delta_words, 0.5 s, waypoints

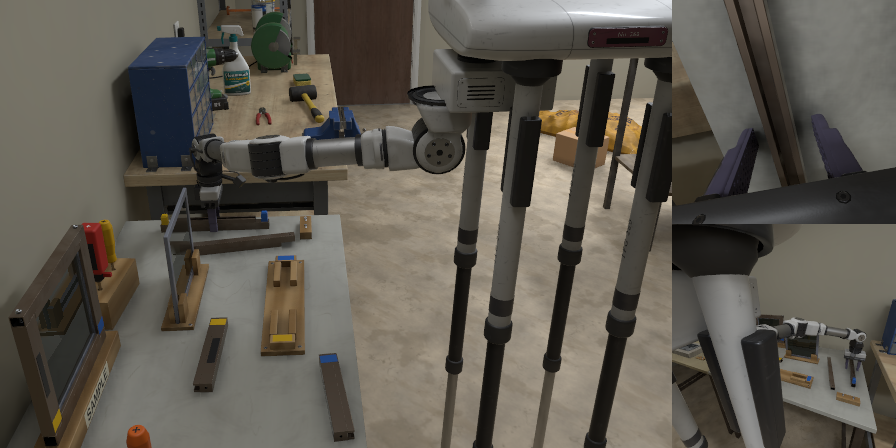R -349 831 1659, 0 100 1, 5 1 -100, 52. Base. Camera 852, -1 45 89, 100 1 0

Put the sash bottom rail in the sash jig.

R down 1 tipaway 0 close 40 B500500500
